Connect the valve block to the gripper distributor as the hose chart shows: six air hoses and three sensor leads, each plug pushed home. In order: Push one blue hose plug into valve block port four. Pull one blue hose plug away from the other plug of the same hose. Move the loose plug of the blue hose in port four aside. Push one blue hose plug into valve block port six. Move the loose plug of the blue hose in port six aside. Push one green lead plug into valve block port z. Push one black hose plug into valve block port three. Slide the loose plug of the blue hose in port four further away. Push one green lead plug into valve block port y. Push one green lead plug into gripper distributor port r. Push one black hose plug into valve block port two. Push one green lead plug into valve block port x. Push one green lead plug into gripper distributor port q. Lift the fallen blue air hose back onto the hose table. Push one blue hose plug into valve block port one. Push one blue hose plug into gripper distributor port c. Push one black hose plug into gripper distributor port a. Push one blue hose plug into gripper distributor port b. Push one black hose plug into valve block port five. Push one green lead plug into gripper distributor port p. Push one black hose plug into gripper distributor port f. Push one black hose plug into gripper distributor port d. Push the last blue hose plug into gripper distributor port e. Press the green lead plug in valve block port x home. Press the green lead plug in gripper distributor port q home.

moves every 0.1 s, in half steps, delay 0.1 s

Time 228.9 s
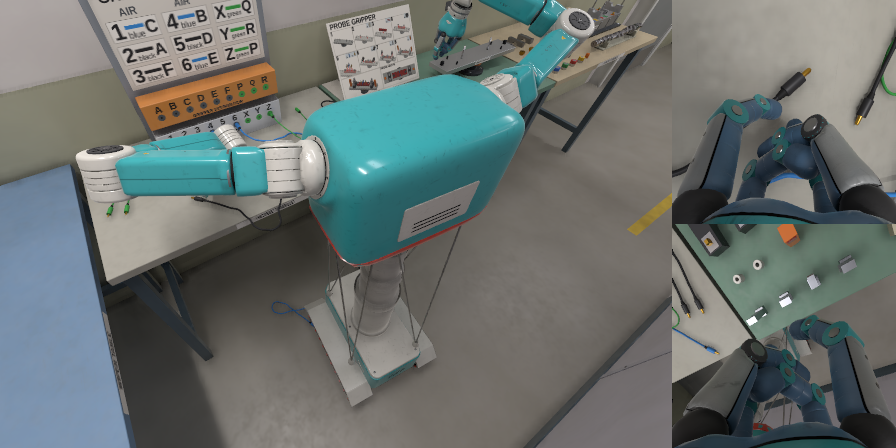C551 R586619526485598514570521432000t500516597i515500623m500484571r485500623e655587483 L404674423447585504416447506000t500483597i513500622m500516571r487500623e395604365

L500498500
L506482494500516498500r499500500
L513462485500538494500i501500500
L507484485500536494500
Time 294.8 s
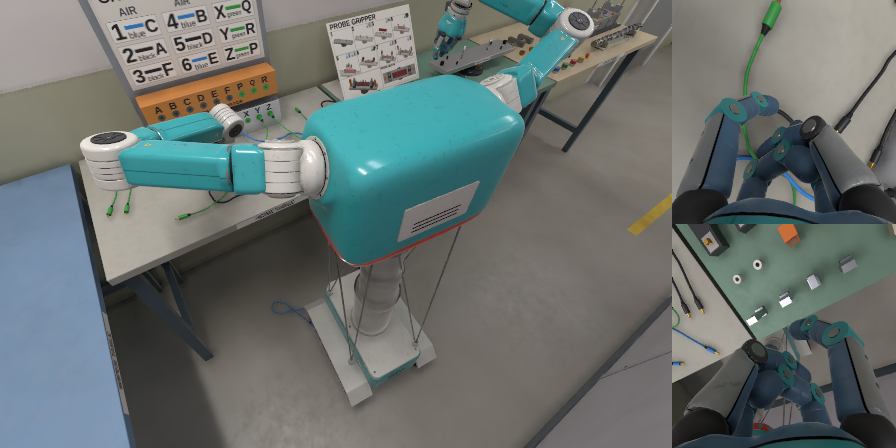C551 R586619526485598514570521432000t500517596i515500623m500484568r485500623e655587483 L403668423452586486417450476000t500483596i515500623m500516569r485500623e395601370

L473546458500484498500
L480544479498492500500
L489530491
L498514498
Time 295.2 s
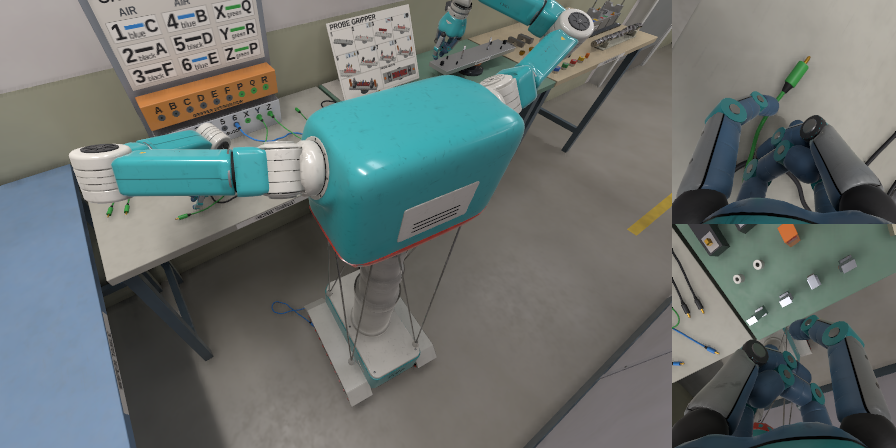C551 R586619526485598514570521432000t500518596i515500623m500484568r485500623e655587483 L396677412455587479421450464000t500482596i515500623m500516568r485500623e395602363

hold
hold
L500498498
hold
L494502496502498500500
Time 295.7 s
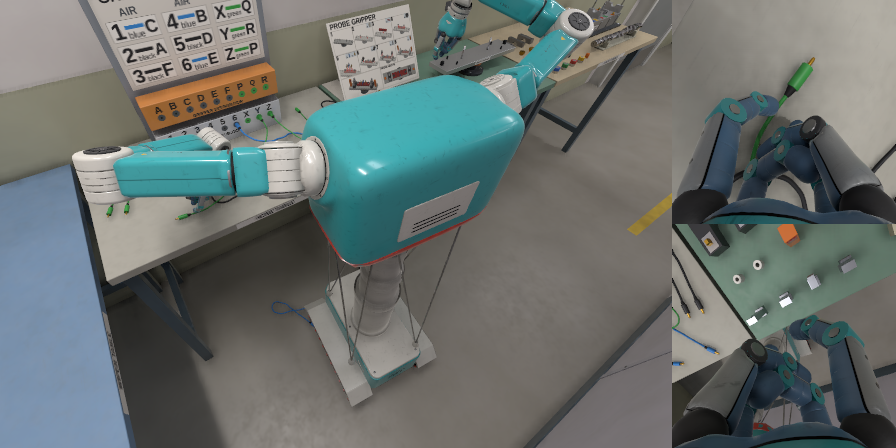C551 R586619526485598514570521432000t500517596i515500623m500484568r485500623e655587483 L396679412455587479421450464000t500483596i515500623m500516569r485500623e395603363

L489508493502496500500
L485512491500496500500
L483514491500496500500
L485516493500496500500
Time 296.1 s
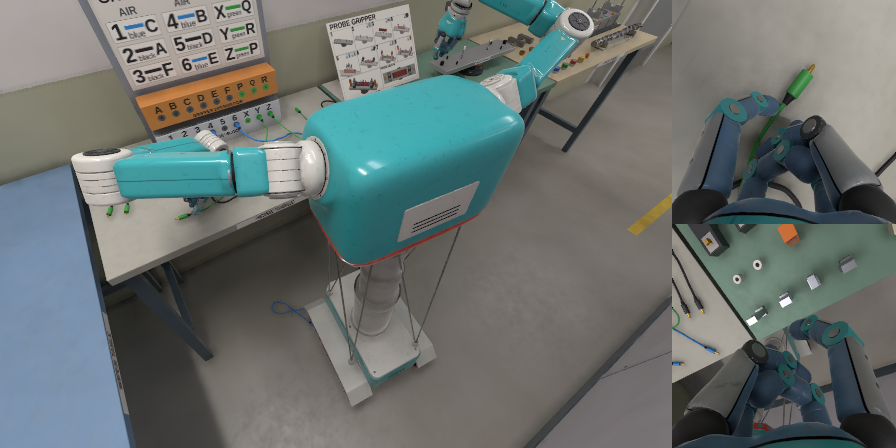C551 R586619526485598514570521432000t500518596i515500623m500484568r485500623e655587483 L394681411455587478422450462000t500482596i515500623m500516568r485500623e395603362

L489520493
L494518494
L494514494
L496512496
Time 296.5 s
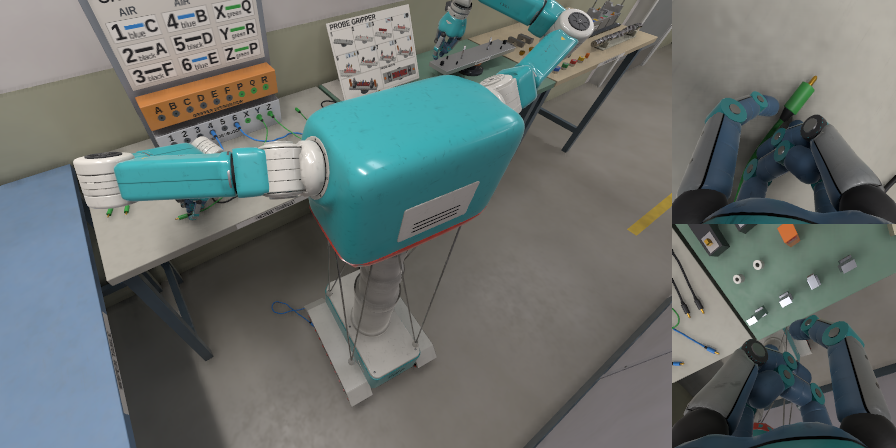C551 R586619526485598514570521432000t500518596i515500623m500484568r485500623e655587483 L392685410456587477423450461000t500483596i515500623m500516568r486500623e395605362

Li501500501r498500501
Li502500502r497500502
Li503500502r496500503
L498510496i493500500r507500500
Li490500497r510500497
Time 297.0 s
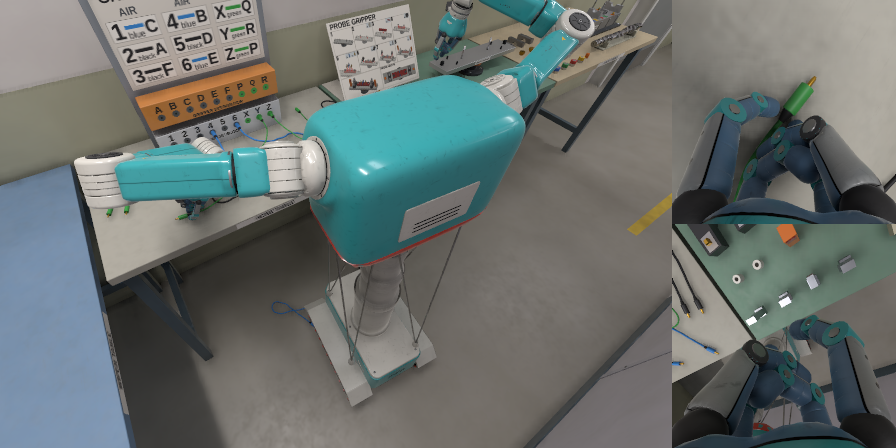C551 R586620526485598514570521432000t500517596i515500623m500484568r485500623e655587483 L391685410455587478423450461000t500482596i514500622m500516568r487500622e395605362

hold
Li497500499r503500499
Li501500501r499500501
Li502499502r498499502
Li504499503r496499503
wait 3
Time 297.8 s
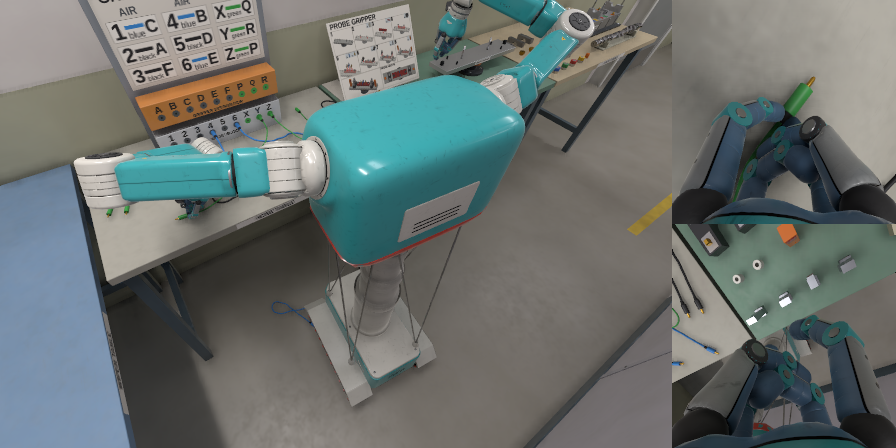C551 R586619526485598514570521432000t500517596i515500623m500484568r485500623e655587483 L391685410455586478423450461000t500483596i509500622m500516569r492500622e395605361

Li491500496r510500494
Li486500491r514500491
hold
Li487500492r513500492
hold
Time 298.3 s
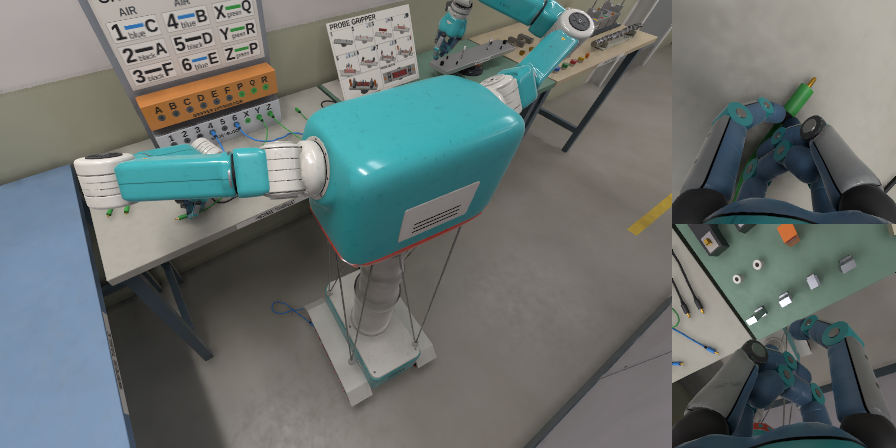C551 R586619526485598514570521432000t500518596i515500623m500484568r485500623e655587483 L391685410455587478423450461000t500483596i508500621m500516569r493500621e396605361

Li488500493r512500493
hold
hold
Lt500494489
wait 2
L500498498
L502486500500502500500
L507458511500512502500
L516430527500526504500i487500492r513500492
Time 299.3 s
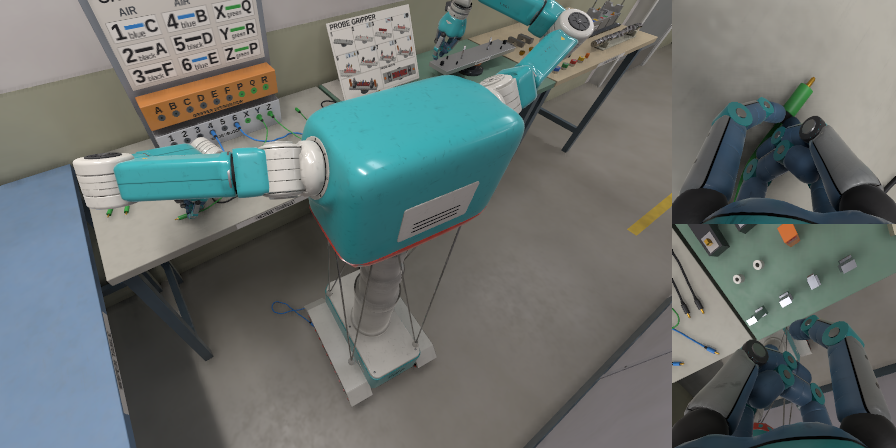C551 R586619526485598514570521432000t500518596i515500623m500484568r485500623e655587483 L391684410455587478423450461000t500482596i508500621m500516569r493500621e396604361

L523412540498538504500
L530404548498544506500e501460510
L538404555498546506500i486500491r514500491
L547408559498546504500
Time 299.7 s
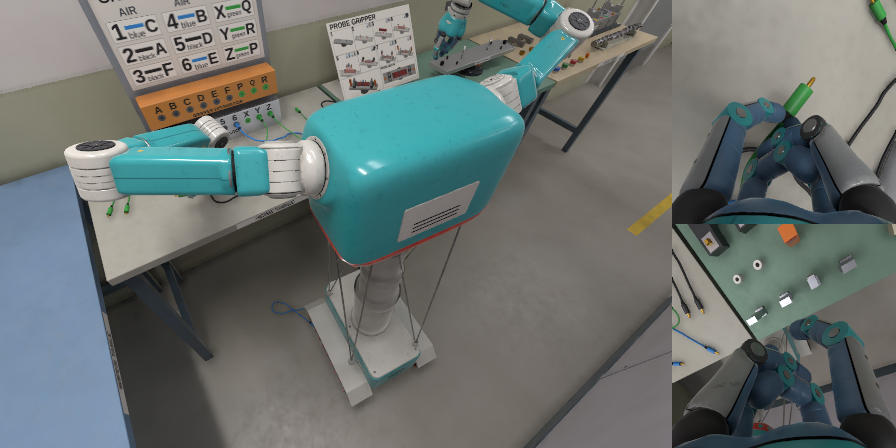C551 R586619526485598514570521432000t500518596i515500623m500484568r485500623e655587483 L396667418448585490417447483000t500483596i508500621m500516568r493500621e396597362

L553414560500544504500
L555416562500542504500
L557416562500542504500
L559418562502542504500
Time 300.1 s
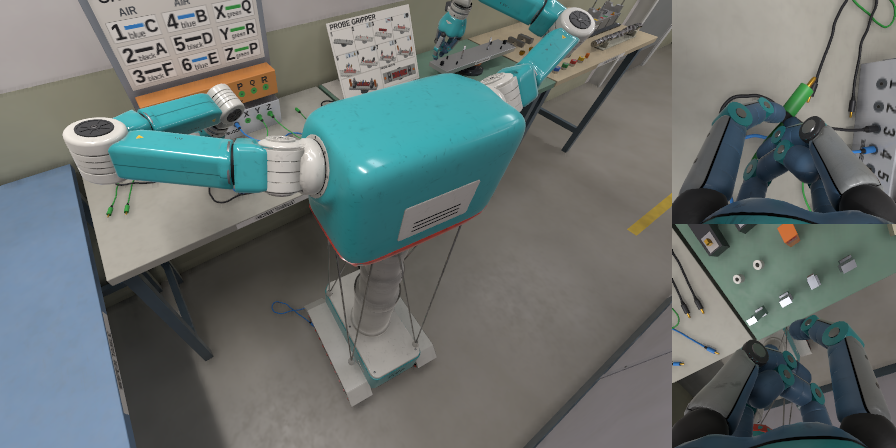C551 R586619526485598514570521432000t500518596i515500623m500484568r485500623e655586483 L406648432445583508418444511000t500483596i508500621m500516569r493500621e396593369

L563422561502542504500
L569426559502542504500e513474559
L579434556502540504500e515474565
L586442551502538504500e520480573
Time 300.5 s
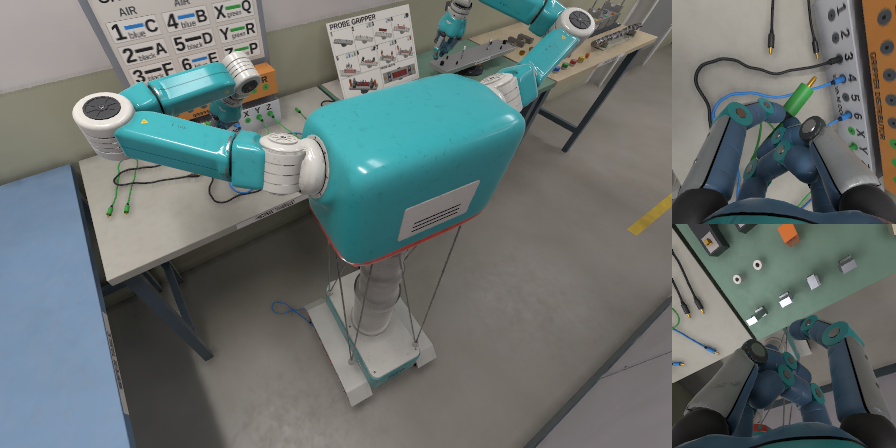C551 R586619526485598514570521432000t500518596i515500623m500484568r485500623e655587483 L420631446448581526427441536000t500482596i508500621m500516568r493500621e398588381

L596452545504536504500e530466576
L603462540504532504500e538458579
L607470536504530506500e548452580
L609476534504530506500e552458578
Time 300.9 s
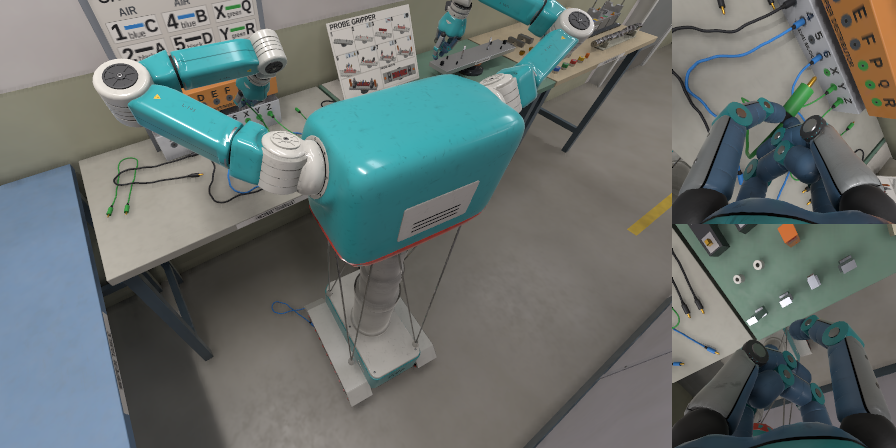C551 R586619526485598514570521432000t500517596i515500623m500484568r485500623e655587483 L441621457454579541441438552000t500483596i508500621m500516568r493500621e404581398

L607480538506528504500e558472580
L604488544506526504500e564474575
L589504561504520502500e565478567
L566522579502514502500e557504564
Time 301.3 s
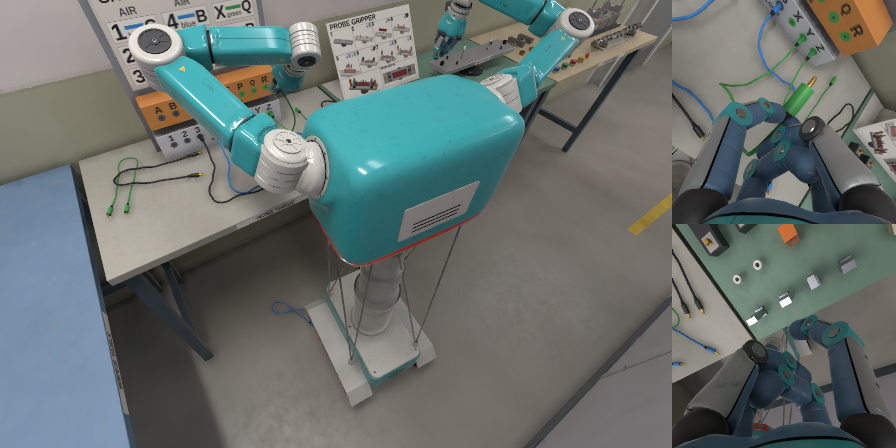C551 R586619526485598514570521432000t500518596i515500623m500484568r485500623e655587483 L464617467462575553456434561000t500483596i508500621m500516569r493500621e417573416

L523544586500506500500e530534548
L483562586498502496500e504548526
L452566580496502494500e483558507
L435566571494500494500e472566498
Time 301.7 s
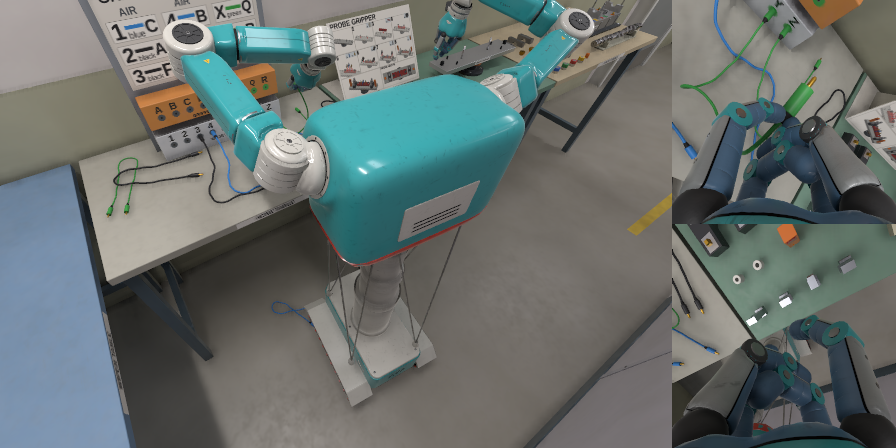C551 R586620526485598514570521432000t500518596i515500623m500484568r485500623e655587483 L470628488465576555459435564000t500482596i508500621m500516568r493500621e424581427

L427566568492500495500e473558494
L425564566492500495500
L433554565491500493500
L444544558489500493500
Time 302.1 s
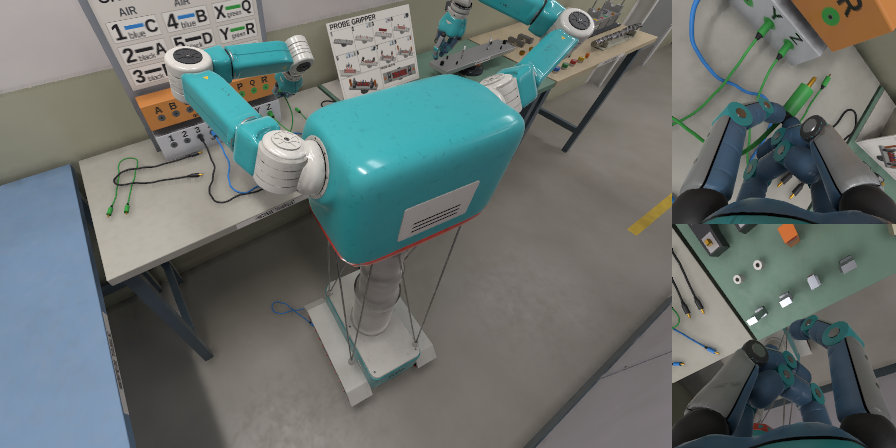C551 R586619526485598514570521432000t500518596i515500623m500484568r485500623e655587483 L454642503469581549457441569000t500483596i508500621m500516568r493500621e420592427

L463528541
L480514522
L493502509
hold
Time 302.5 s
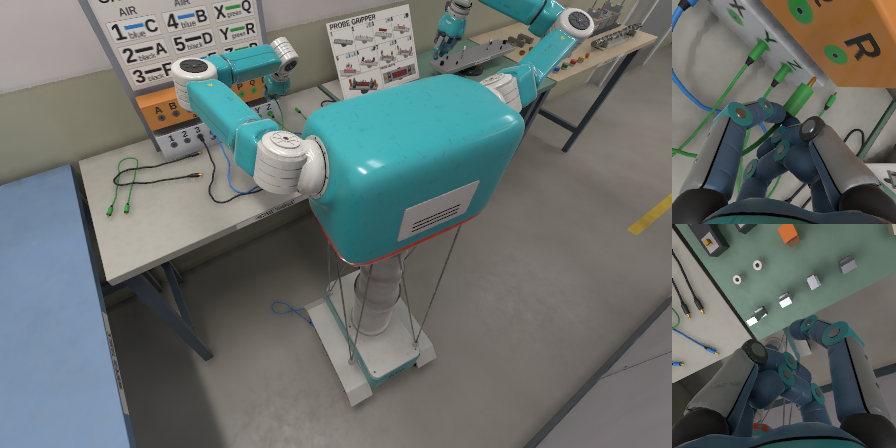C551 R586619526485598514570521432000t500518596i515500623m500484568r485500623e655587483 L447648511471584546455445571000t500483596i508500621m500516569r493500621e422595428

hold
hold
L500496500500500498500
L498496504
